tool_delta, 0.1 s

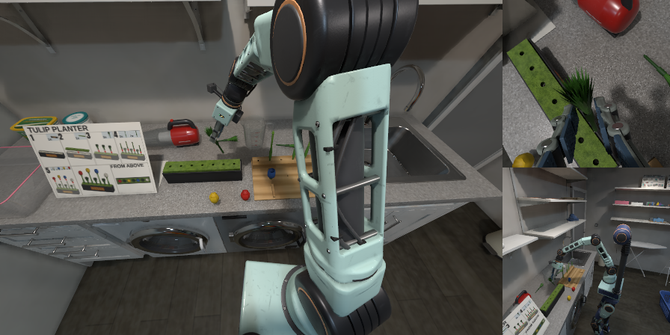R -142 446 540, -43 89 16, 35 0 94, 24. Base. Camera 652, 0 77 64, 100 0 0

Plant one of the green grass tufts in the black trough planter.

R514478497495516508485
